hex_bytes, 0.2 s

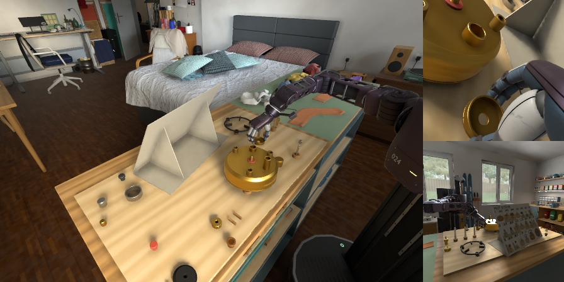R 189 493 706, -1 100 -1, -95 -1 -30, 44, tips 13 8 105, 20 64 105, 6 64 105, -8 33 51, -17 33 46. Base. Camera 573, -1 58 82, 100 1 0

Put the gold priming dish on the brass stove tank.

9088DC5F08067E76E1A338008008008008008008008008008017FF7F37F98007EC800800800
